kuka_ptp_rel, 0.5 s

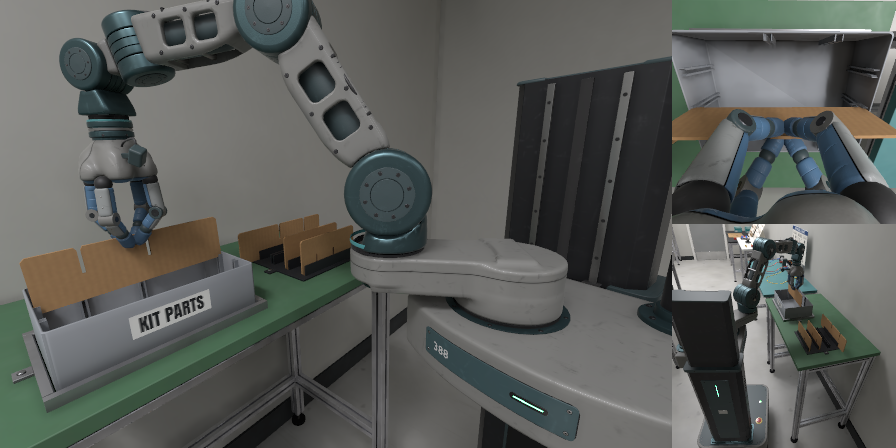R joints 46 -2 24 81 0 75 -13, 484 -415 164, 0 0 -100, 86 -51 0, 4, tips 0 -11 155, 11 0 157, 0 12 156, -12 0 156. Torso joints 581. Base. Camera 491 216 307, -54 -80 -24, -83 56 -3

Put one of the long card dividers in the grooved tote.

PTP_REL {A1 0.06, A2 0.05, A3 0.32, A4 1.43, A5 -0.01, A6 -1.75, A7 -0.10}
GRIP(0.0)
SET_middle({middle_x 0.0, middle_y -1.7, middle_z -1.8})
